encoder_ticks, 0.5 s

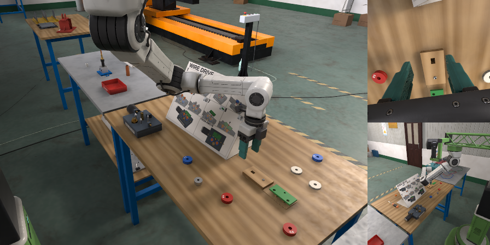R joints -42 49 91 101 -50 -97 29, 711 -135 97, -1 1 -100, 100 7 -1, 56. Torso joints 597. Base. Camera 94 -662 695, 46 72 -52, 84 -54 0
1570,2609,3079,3201,1480,939,2380,56,597,0,0,2048

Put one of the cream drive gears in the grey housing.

1837,2660,2925,2871,1464,1026,2458,56,597,0,0,2048
